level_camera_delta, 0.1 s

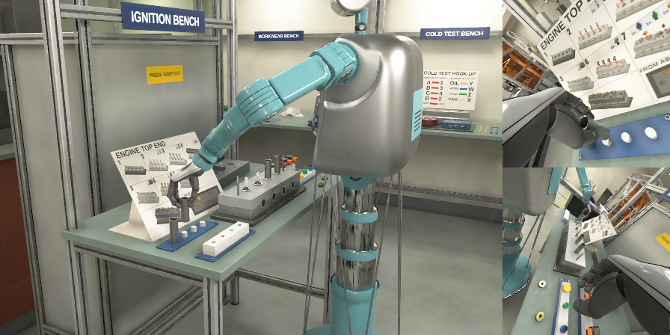R 327 308 1997, 0 100 0, -85 0 -53, 22, tips 15 28 124, 24 65 126, 7 66 125. L -204 462 1354, -1 100 0, 100 1 -7, 18, tips 15 -31 125, 24 -64 125, 7 -64 126. Base. Camera 572, 0 25 97, 100 0 0

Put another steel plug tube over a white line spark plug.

R500500500500500500499t500500501m500501500 L515482543500505499485t501484495i499507498m499509497 B500500500
